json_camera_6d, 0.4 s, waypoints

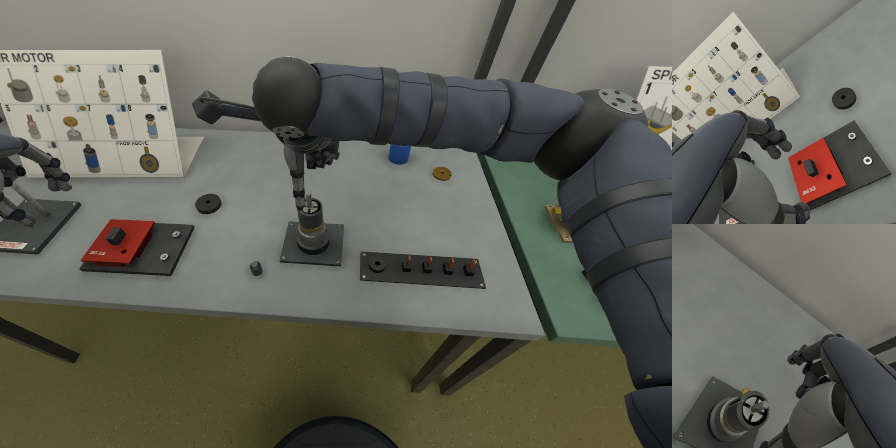R -51 -79 508, -1 65 76, 11 -76 64, 71, tips 15 -12 123, 15 105 124, 6 44 75, -10 40 66, -21 39 60. L -433 -36 432, 1 64 76, 1 76 -64, 56, tips 15 -11 124, 24 -82 126, 7 -82 125, -10 -41 66, -21 -39 59. Base. Head 0 50. Camera 529, 0 -64 -76
{"right": {"position": [-0.051, -0.079, 0.508], "rotation": [-0.994, -0.093, 0.064, 0.112, -0.757, 0.644], "gripper": 0.071, "thumb": [0.015, -0.012, 0.123], "index": [0.015, 0.105, 0.124], "middle": [0.006, 0.044, 0.075], "ring": [-0.010, 0.040, 0.066], "little": [-0.021, 0.039, 0.060]}, "left": {"position": [-0.433, -0.036, 0.432], "rotation": [1.000, -0.011, -0.001, 0.008, 0.764, -0.645], "gripper": 0.056, "thumb": [0.015, -0.011, 0.124], "index": [0.024, -0.082, 0.126], "middle": [0.007, -0.082, 0.125], "ring": [-0.010, -0.041, 0.066], "little": [-0.021, -0.039, 0.059]}, "base": [0.000, 0.000, 0.000], "head": [-0.004, 0.870]}

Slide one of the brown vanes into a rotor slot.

{"right": {"position": [-0.045, -0.079, 0.505], "rotation": [-0.997, -0.067, 0.030, 0.071, -0.763, 0.642], "gripper": 0.053, "thumb": [0.015, 0.002, 0.124], "index": [0.015, 0.091, 0.125], "middle": [0.006, 0.044, 0.075], "ring": [-0.010, 0.040, 0.065], "little": [-0.021, 0.039, 0.060]}, "left": {"position": [-0.433, -0.036, 0.432], "rotation": [1.000, -0.011, -0.001, 0.008, 0.764, -0.645], "gripper": 0.056, "thumb": [0.015, -0.011, 0.124], "index": [0.024, -0.082, 0.126], "middle": [0.007, -0.082, 0.125], "ring": [-0.010, -0.041, 0.066], "little": [-0.021, -0.039, 0.059]}, "base": [0.000, 0.000, 0.000], "head": [-0.003, 0.871]}
